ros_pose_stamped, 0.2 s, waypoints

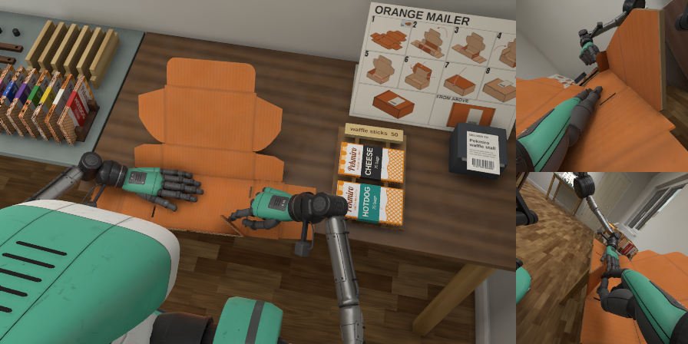R 435 -142 795, 3 25 -97, 15 96 25, 0, tips 33 78 95, 28 109 122, 6 41 64, -10 37 58, -22 37 55. L 489 104 706, 5 -43 -90, -7 90 -43, 29, tips 56 -104 74, 27 -143 97, 4 -153 102, -17 -145 98, -40 -123 85. Base. Camera -77 -252 1890, 51 11 -85, 20 -98 -1
right_pose: {position: {x: 0.4346, y: -0.1417, z: 0.7954}, orientation: {x: 0.076, y: 0.989, z: 0.128, w: 0.005}}
right_gripper: {position: 0.0000}
right_thumb: {thumb_x: 0.0327, thumb_y: 0.0775, thumb_z: 0.0946}
right_index: {index_x: 0.0280, index_y: 0.1089, index_z: 0.1220}
right_middle: {middle_x: 0.0057, middle_y: 0.0407, middle_z: 0.0637}
right_ring: {ring_x: -0.0098, ring_y: 0.0373, ring_z: 0.0582}
right_little: {little_x: -0.0223, little_y: 0.0373, little_z: 0.0545}
left_pose: {position: {x: 0.4892, y: 0.1042, z: 0.7062}, orientation: {x: -0.042, y: 0.974, z: -0.222, w: 0.016}}
left_gripper: {position: 0.0293}
left_thumb: {thumb_x: 0.0559, thumb_y: -0.1041, thumb_z: 0.0740}
left_index: {index_x: 0.0270, index_y: -0.1434, index_z: 0.0967}
left_middle: {middle_x: 0.0042, middle_y: -0.1534, middle_z: 0.1018}
left_ring: {ring_x: -0.0175, ring_y: -0.1445, ring_z: 0.0980}
left_little: {little_x: -0.0395, little_y: -0.1232, little_z: 0.0851}
base: {forward: 0.0000, left: 0.0000, turn_left: 0.000}

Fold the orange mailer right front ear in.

right_pose: {position: {x: 0.4173, y: -0.1247, z: 0.7821}, orientation: {x: 0.077, y: 0.989, z: 0.129, w: 0.006}}
right_thumb: {thumb_x: 0.0331, thumb_y: 0.0782, thumb_z: 0.0949}
right_index: {index_x: 0.0291, index_y: 0.1109, index_z: 0.1204}
right_middle: {middle_x: 0.0057, middle_y: 0.0407, middle_z: 0.0636}
right_ring: {ring_x: -0.0099, ring_y: 0.0373, ring_z: 0.0581}
right_little: {little_x: -0.0219, little_y: 0.0371, little_z: 0.0543}
left_pose: {position: {x: 0.4866, y: 0.1064, z: 0.6945}, orientation: {x: -0.040, y: 0.980, z: -0.195, w: 0.009}}
left_gripper: {position: 0.0144}
left_thumb: {thumb_x: 0.0559, thumb_y: -0.1041, thumb_z: 0.0750}
left_index: {index_x: 0.0266, index_y: -0.1355, index_z: 0.1046}
left_middle: {middle_x: 0.0046, middle_y: -0.1446, middle_z: 0.1107}
left_ring: {ring_x: -0.0175, ring_y: -0.1403, ring_z: 0.1028}
left_little: {little_x: -0.0395, little_y: -0.1232, little_z: 0.0852}
base: {forward: 0.0000, left: 0.0001, turn_left: 0.000}
